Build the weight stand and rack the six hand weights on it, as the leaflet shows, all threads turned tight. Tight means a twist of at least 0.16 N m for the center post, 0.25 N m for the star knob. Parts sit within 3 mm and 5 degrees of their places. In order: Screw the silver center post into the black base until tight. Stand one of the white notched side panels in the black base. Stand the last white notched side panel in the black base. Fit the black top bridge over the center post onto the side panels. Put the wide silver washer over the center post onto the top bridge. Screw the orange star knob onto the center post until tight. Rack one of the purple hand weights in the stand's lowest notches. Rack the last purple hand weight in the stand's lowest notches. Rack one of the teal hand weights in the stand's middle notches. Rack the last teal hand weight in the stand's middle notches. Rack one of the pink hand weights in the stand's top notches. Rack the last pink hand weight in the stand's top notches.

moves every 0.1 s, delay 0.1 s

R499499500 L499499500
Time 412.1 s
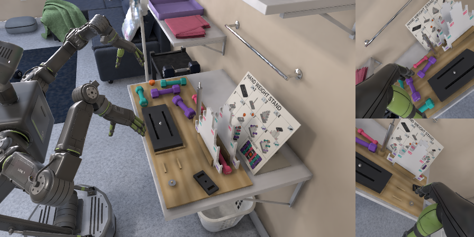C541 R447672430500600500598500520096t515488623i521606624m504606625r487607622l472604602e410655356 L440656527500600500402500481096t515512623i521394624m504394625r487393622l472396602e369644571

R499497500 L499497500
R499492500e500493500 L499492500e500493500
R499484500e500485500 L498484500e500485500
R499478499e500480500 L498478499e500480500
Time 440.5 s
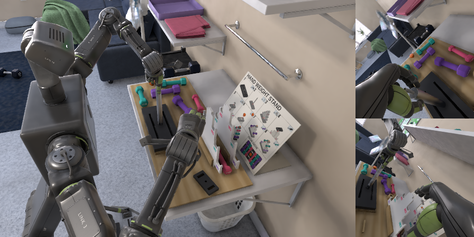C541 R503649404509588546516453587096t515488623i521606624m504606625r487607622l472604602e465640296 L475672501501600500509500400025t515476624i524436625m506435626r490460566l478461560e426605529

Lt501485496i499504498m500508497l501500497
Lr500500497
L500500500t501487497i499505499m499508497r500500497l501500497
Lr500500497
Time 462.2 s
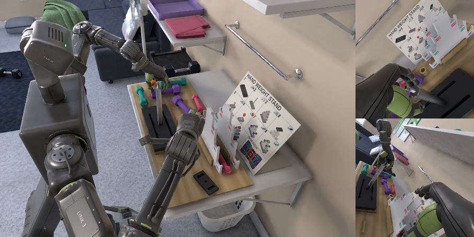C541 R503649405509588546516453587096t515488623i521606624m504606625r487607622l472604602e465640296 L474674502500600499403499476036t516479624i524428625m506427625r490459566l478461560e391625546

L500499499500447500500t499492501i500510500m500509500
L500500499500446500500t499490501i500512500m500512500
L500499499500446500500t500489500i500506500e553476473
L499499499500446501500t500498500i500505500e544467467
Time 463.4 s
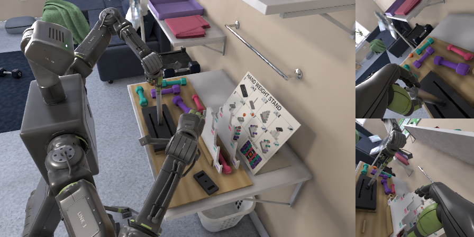C541 R503649404509588546516453587096t515488623i521606624m504606625r487607622l472604602e464640296 L474674501501600500504500400020t516471624i524437626m506436625r490460561l479460555e426606530

L497499500500552500500
L497499501500553500500i499506498r500499497l500499498
L497499501500553500500t499489497i499507498m500506498l500499498e445530524
L498499500500552500500t498488496i499508497r500499498
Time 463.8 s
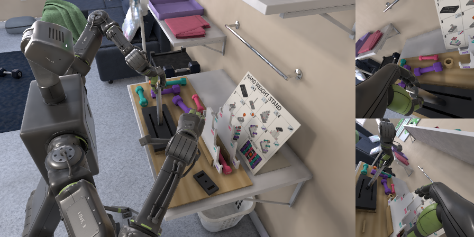C541 R503649404509588546516453587096t515488623i521606624m504606625r487607622l472604602e464640296 L474674501500600499435500424019t517471624i524437626m506436625r490459558l479460553e408613540

L498499500500549500500t498487496m500507497l500499499
L498499501499546499500r500499499l500499499
L498499501499543499500t498488497r500499499
L498499501500541500500e486511501
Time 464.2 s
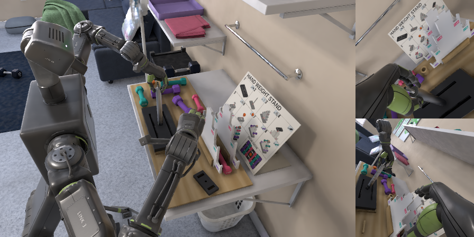C541 R503649405509588546516453587096t515488623i521606624m504606625r487607622l472604602e465640296 L474674501500600500401499489019t516470624i525437625m506436625r490458557l478459551e389626546

L499499501500541500500
L499499501499541500500
L499499501499541500500
L499499501499544501500e522503501
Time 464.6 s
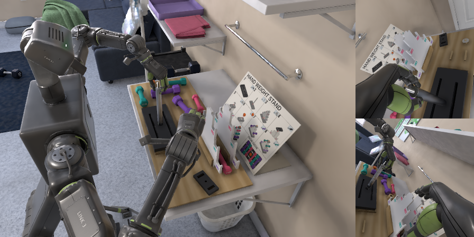C541 R503649404509588546516453587096t515488623i521606624m504606625r487607622l472604602e465640296 L474674501500600500413500550019t516470624i525437625m506435625r490457556l478458551e386630547

L499499501499548501500
L500499501499551501500
L500499501500553500500t499490497i498508498e546491493
L500499500500553500500t499495499i499504499m500504499
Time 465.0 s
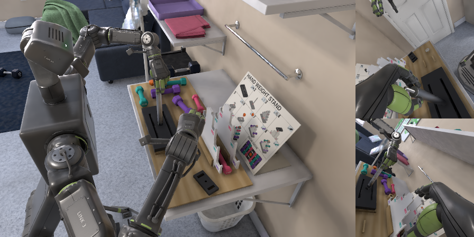C541 R503649405509588546516453587096t515488623i521606624m504606625r487607622l472604602e465640296 L474674502500600500468499595019t515470624i525437625m506435625r490457556l478458551e398630546

L500499500500553501500t500501500i500499500m500499500
L499499500499527501500t500502500i500498500m500497500
L499499500499485501500t500504500i500496500m500496500e489499503
L497499500500459501500t500508500i500492500m500492500r500501502l500501501
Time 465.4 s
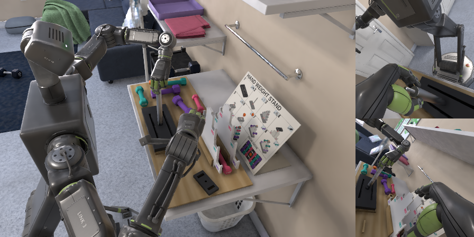C541 R503649404509588546516453587096t515488623i521606624m504606625r487607622l472604602e465640296 L474674502501600500532499595021t515471624i525435626m506434625r490457556l478458551e414628543

L497498501500452500500t500507500i499492500m500495500r500501504l500501503
L498499500500452500500t500504500i499495500r500503505
L499499499500452500500i499499500r500501506l501501506e463504504
L499499499499453500500i500501500l501500503
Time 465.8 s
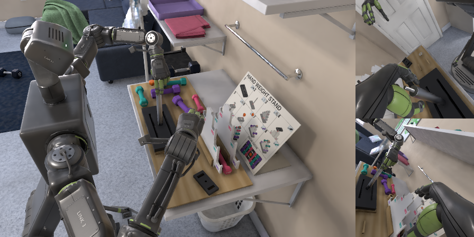C541 R503649405509588546516453587096t515488623i521606624m504606625r487607622l472604602e464640296 L474674502500600501466499594037t515479624i524426626m506428625r490459560l478460553e398630546

L499498499499455500500r500499503l500500503
L499499499500456500500r500500502l500500502
L499499499500457500500r500500502
L499499499500458500500
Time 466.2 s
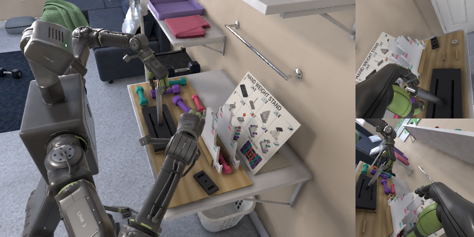C541 R503649405509588546516453587096t515488623i521606624m504606625r487607622l472604602e465640296 L474674502499600500413499550036t515479624i524427626m506428625r490459564l478460558e386632547

L499499499500457500500e508490499
L500498499500456499500t500495500i500506500m500505500l501501501
L500498499500454499500i500505500m500504500
L500499499500452500500t500494499i500504499m500503499l500501500
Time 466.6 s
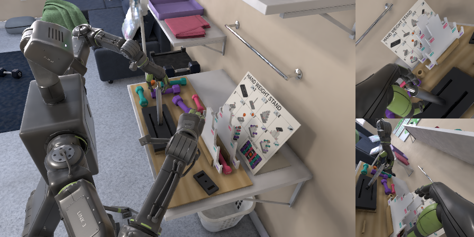C541 R503649405509588546516453587096t515488623i521606624m504606625r487607622l472604602e465640296 L473674502499600499400499496036t515479624i524428626m506428625r490459565l478460559e389628547

L500499499500451500500t500496500i500506500m500505500e550470487
L500499499500454500500t500496500
L499499499500470500500
L499500499500488501500t500502500i500499500m500505500l500500501
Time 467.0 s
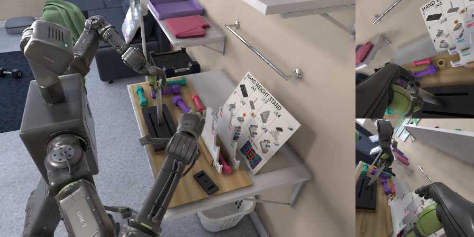C541 R503649405509588546516453587096t515488623i521606624m504606625r487607622l472604602e465640296 L474674501501600499434500425023t515472624i524435626m506434625r490459566l478461559e408618542

Lt500496499i499504499m500503499l501500500
Lt501490497i499506498m500505497r500500498l501499498
L498500500500503500500t501484495i499510497m500507496r500500497
L498500500500520500500t502476492i498513496m499512495l501500497
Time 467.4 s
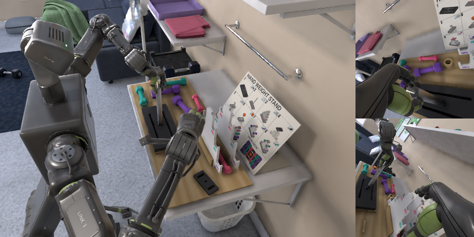C541 R503649405509588546516453587096t515488623i521606624m504606625r487607622l472604602e464640296 L474674501501600500442500419021t515471624i524436626m506435625r490459565l479461559e412616541

L497499500500538500500t502473490i497515495m499513495r500500497l500500498e458520515
L497499501500539500500t503473490i497515495m499514495r500500497l500500498
L497499501500532500500i497516494m500514494l500500498
L498499501500528500500r499500497l501499498
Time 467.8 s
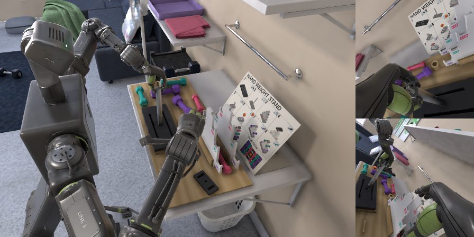C541 R503649405509588546516453587096t515488623i521606624m504606625r487607622l472604602e464640296 L474674501500600500413500451018t515469624i524436626m506436625r491459561l479461556e399623545

L498499501500527500500t502474490i498517494l500499498
L498499501500526500500
L498499501499526500500r500499498l500500498
L498499501499527500500
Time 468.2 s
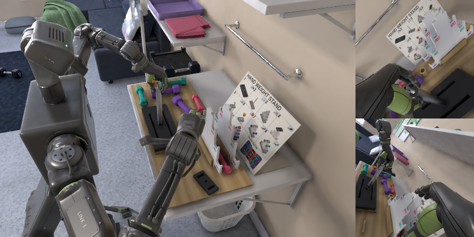C541 R503649404509588546516453587096t515488623i521606624m504606625r487607622l472604602e464640296 L474674501500600500400500490018t516469624i525437625m506436625r490460559l479460553e389629547

L498499501500527500500
L498499501500527500500r500499498l500499499e495501500
L498499501500526500500
L498499501500526500500
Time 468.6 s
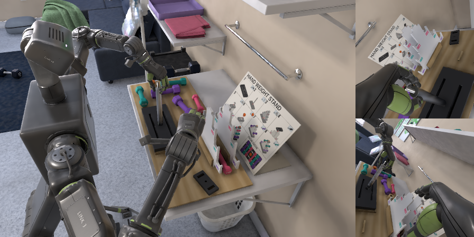C541 R503649405509588546516453587096t515488623i521606624m504606625r487607622l472604602e465640296 L474674501499600500403500526018t516469624i525437625m506436625r490459557l479460552e385632547

L498499501500527500500
L498499501500527500500
L498499500500527500500
L498499500500527501500t497475490r500499500l500499500
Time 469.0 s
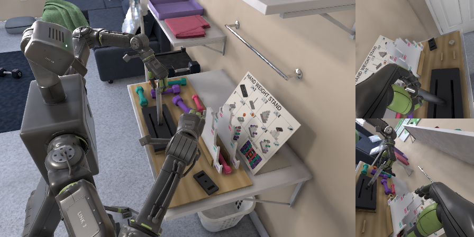C541 R503649405509588546516453587096t515488623i521606624m504606625r487607622l472604602e465640296 L474674502500600500421500561017t518469624i525437626m506436625r490458556l478459551e388632547

L498499500500527501500e518493499
L498499500500528501500
L497499500500527501500t494475490m500511495
L497499500499521500500
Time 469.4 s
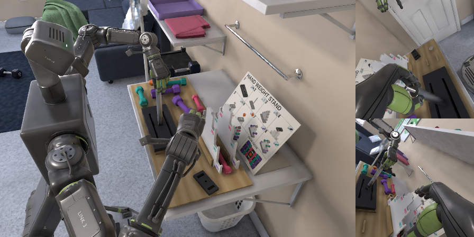C541 R503649405509588546516453587096t515488623i521606624m504606625r487607622l472604602e464640296 L474674502500600500456500590017t521469624i525436626m505438625r490457556l478458551e395629547

L498499500500494500500
Lt491475490
hold
hold
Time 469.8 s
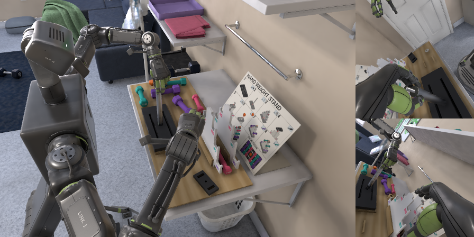C541 R503649405509588546516453587096t515488623i521606624m504606625r487607622l472604602e464640296 L474674502500600500460500592017t519469624i525437626m505437625r490457556l478458551e396630547

hold
hold
Rr500497501 Lt492475490
Ri501500500m501500500r500476499l501488505
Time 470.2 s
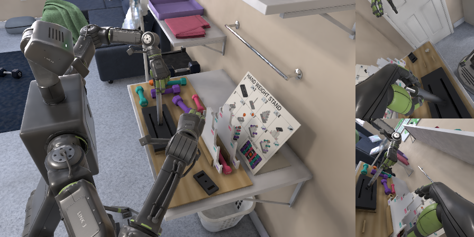C541 R503649405509588546516453587096t515488623i521606624m504606625r487607622l472604602e465640296 L474674502500600500459500591017t519468624i525437626m505437625r490457556l478458551e396630547

Ri502500500m502500500r501442481l505457504
Ri502500500r502440455l507437481
Rr502462451l505450456
Rr501488467l503477458
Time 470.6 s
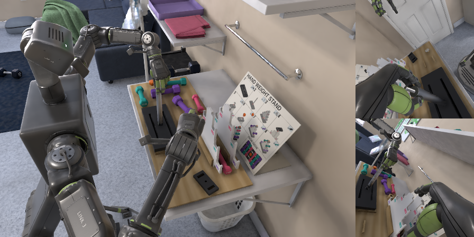C541 R503649405509588546516453587096t515488623i523605624m506606625r488551603l476561605e465640296 L474674502500600500459500591017t518469624i525437626m505437625r490457556l478458551e396630547

Rr501499488 Lt492475490
Rl500501491
R501500500500501501500t500508501i501489501m500492500r500501495l500501495 Lt495484494i498511496m501508497
R507502502498505503500t500512501i501485501m500488500 L499498500t499496499i499503499m500502499
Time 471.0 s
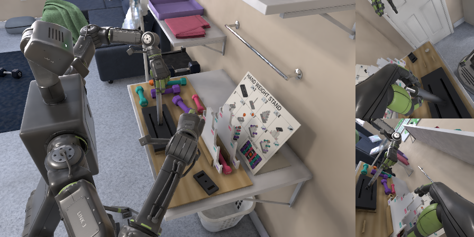C541 R503649405509588546516453587096t515488623i523605624m506606625r490540570l479538562e465640296 L474674502500600500459500591017t517469624i525437626m505437625r490457556l478458551e396630547

R514503504497510504500t500513501i500487500m500488500r500500497 Lt501501500i500498500m500498500
R517504505497512505500t500512500i500489500m500488500 L499497500t500503500i500496500m500496500
R517505506497513507500t500513500i500488500m500488500 Lt500506500i500493500m500493500r500500501l500500501
R518506509498514508500t500513500i500487500m500488500 L499497500t498513500i500488499m500487500r500501502l501502503
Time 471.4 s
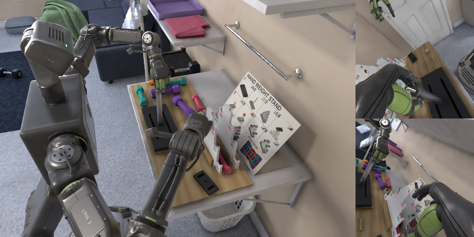C541 R509651406509590542530457585074t515502624i524589625m506592625r490540566l478539559e468639299 L474673502500600500460500592022t518471624i525434626m505435625r490457556l478458551e396630547

R519506512498515508500t500512500i500488500m500488500 L499493500t498510500i499492499m501492500r500502506l501503504
R519506515498516508500t500511500i500488500m500488500 L499483499t498506500i499496500r500501504l500501504
R518506519499516508500t500510500i500495500m501488500 L498472500l500501502
R516507522500516509500t500509500i500495500m501495500 L498465503499499500500r500500502l500500502e500489498
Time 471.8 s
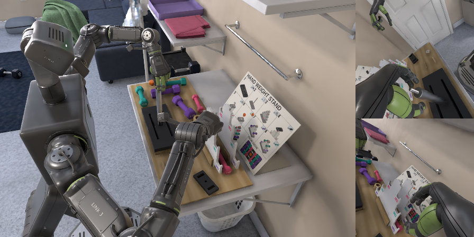C541 R519655412505593537556467576040t515519624i524571625m506575625r490540566l478539559e476638305 L474668502500600500460500592043t516482624i524424625m506424625r490459561l478460555e396629546

R515506523500516509500t500503500i500497500m500495500e522494525 L496462508498498499500i500501500e497489498
R514506526501516508500t500503500m500497500e522493528 L492461518496497498500r500500502l501500502
R512506528502515507500t500505499i500497499m500496499r500500499 L489463529494495497500r500500502
R510506530502514507500t500501500i500499500m500498500r500500499 L486471539492494496500l500500502
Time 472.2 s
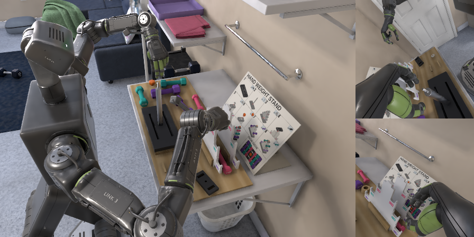C541 R526658424501593537576475560029t515525624i524568625m506568625r490540566l478539559e486636316 L472652508502600496457505590042t515482624i524425625m506425625r490459563l479461557e394625546

R509506530502514507500t500506499i499496500m500497499 L484480545491493496500r500500502l500500502
R508505530503513506500t500499500i500501500m500500501r500500501 L484488548491492495500
R507504528503512506500i500501500m500501500r500500501 L484494549491492495500r500501501
R505504525502510505500 L483497549491492494500r500501501
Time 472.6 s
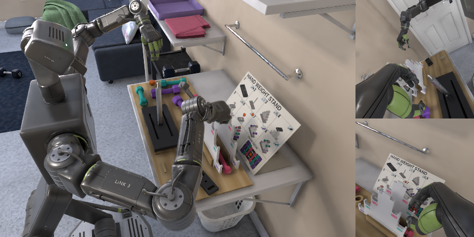C541 R530661437499592540589483542023t515528624i523566625m506567625r490540566l478539559e494636330 L466644528511598482448521583042t515482624i524425625m506425625r490459565l478461559e385630547

R504503522502509504500 L483500548492492494500
R503502519502508503500e507498523 L483501547492492494500
R502502517502507502500e505496519 L484503545492493494500
R502502514502505502500e504498517 L485504539493493494500
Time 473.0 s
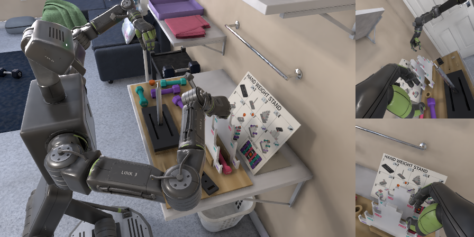C541 R531663447498591542594487531026t515526624i524567625m506568625r490540566l478539559e498636342 L460644547522594472442535573042t515482624i524425625m506425625r490460566l479461560e378635546

R502501510502504502500e503501513 L488506532495494495500
R501500504e502501509 L491509523497496496500
Re501501504 L495509514498498498500
L497504505
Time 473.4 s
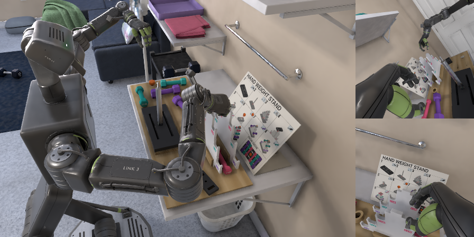C541 R532664452499590544596489525026t515526624i524567625m506568625r490540566l478539559e500635348 L454648563532588466439547564042t515482624i524425625m506425625r490460566l479461560e377637546

R499499498
L499499498
hold
hold
hold
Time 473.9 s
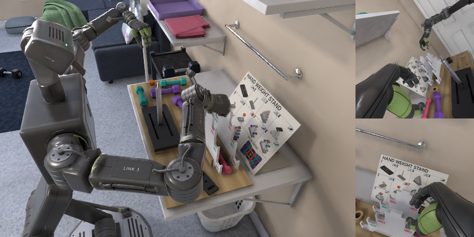C541 R532664452499590544596489525026t515526624i524567625m506568625r490540566l478539559e500635348 L454649564532588466439547564042t515482624i524425625m506425625r490460566l479461560e377636546

R500499498 L500498497
R500499497
hold
hold
hold
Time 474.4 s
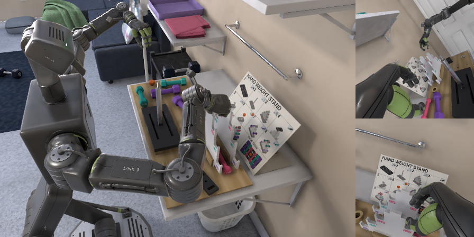C541 R533664452499590544596489525026t515526624i524567625m506568625r490540566l478539559e500635347 L454649564532588466439547564042t515482624i524425625m506425625r490460566l479461560e377636546

R496507505
R494515512
R495517513
R496514511t500504500i500496500m500495500
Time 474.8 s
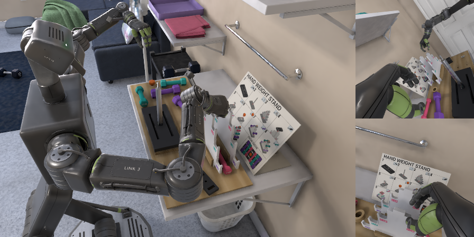C541 R531667454499590544596489525026t515526624i524567625m506568625r490540566l478539559e500637350 L454649564532588466439547564042t515482624i524425625m506425625r490460566l479461560e377636546

R497511507
R497507505i500495500m500495500
R498503502t500499500i500499500m500499500
Rt500504499i500498499m500498499r500500499l501500499
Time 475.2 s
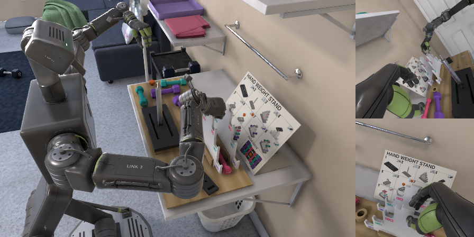C541 R530672459499590544596489525018t515530624i524563625m506563625r490540566l478539559e501640353 L454649564532588466439547564042t515482624i524425625m506425625r490460566l479461560e377636546

R499499498t500502500i500499500m500499500l501500500
Rt500503500i500498500m500498500
Ri500497501m500497501
Rt500503500i500496500m500496500
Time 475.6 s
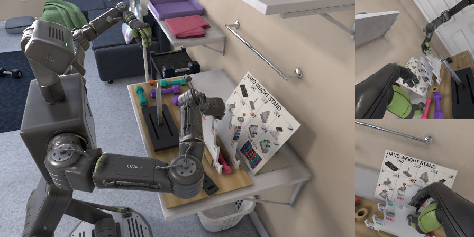C541 R530673459499590544596489525015t515532624i524562625m506561625r490540566l479539559e501640354 L454649564532588466439547564042t515482624i524425625m506425625r490460566l479461560e377636546

Ri500495500m500495500
Rt500503501i500494500m500495500
Rt500501501i500495500m500495500
Rt500501500i500499500m500499500
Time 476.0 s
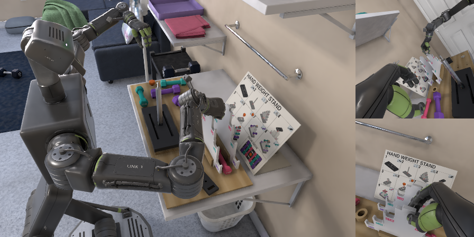C541 R530673459499590544596489525009t515534624i524557626m506557625r490540566l479539559e501640354 L454649564532588466439547564042t515482624i524425625m506425625r490460566l479461560e377636546

Rt501508497i499498498m500498498l500500499
Rt501514495i499495498m499495497r500500497l500500497
Rt501516494i498493497m499493496
Rt501514495r500500497
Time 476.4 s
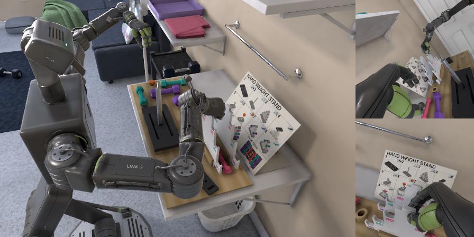C541 R530673459499590544596489525007t515534624i524556625m507556625r490540566l479539559e501640354 L454649564532588466439547564042t515482624i524425625m506425625r490460566l479461560e377636546

Rt501514495i498491497m500492496r500500497l501501498
Rl501501498
Ri499492497r500500497l501501498
Rr500500497l500500498
R499497499
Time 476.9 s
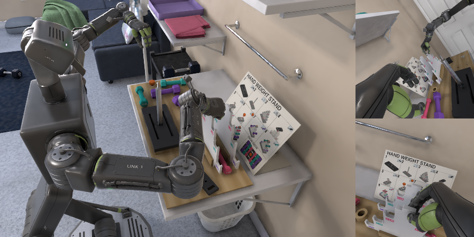C541 R530673459499590544596489525005t515535624i524555625m507555625r490540560l479540554e501640354 L454649564532588466439547564042t515482624i524425625m506425625r490460566l479461560e377636546

R499485499t502515495r500501498l500500498
R499470499
R499462499e499478502
R498463498m499493497r499501499l500501499
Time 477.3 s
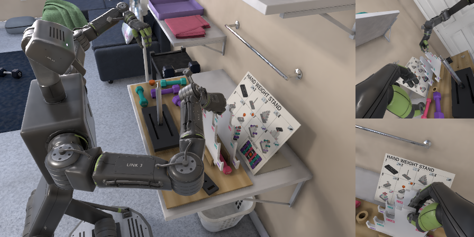C541 R530665459499590544596489525005t515535624i524555625m507555625r491541558l479540552e501638354 L455649564532588466439547564042t515482624i524425625m506425625r490460566l479461560e377636546

R497474497
R495486496
R492495495r500501499l500501499 L500499498
R488497493
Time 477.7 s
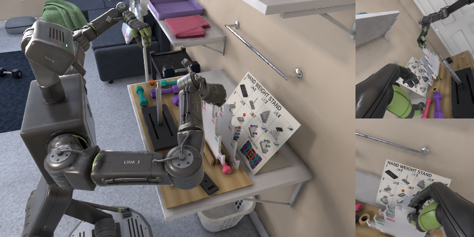C541 R529657458499590544596489525005t515535624i524555625m507555625r490541557l478541551e500632354 L454649564532588466439547564042t515482624i524425625m506425625r490460566l479461560e377637546

R482498490
R476498487
R470498485
R465498483
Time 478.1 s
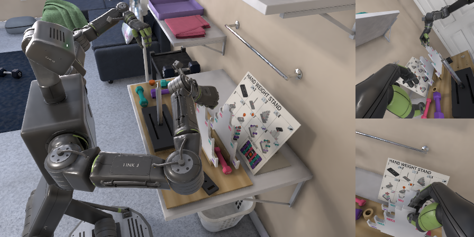C541 R522657455499590544596489525005t515535624i524555625m507555625r490542556l478542551e500632350 L455649564532588466439547564042t515482624i524425625m506425625r490460566l479461560e377637546

R460498483e497493491
R456498483e497491494
R453498485e498491499
R452498489
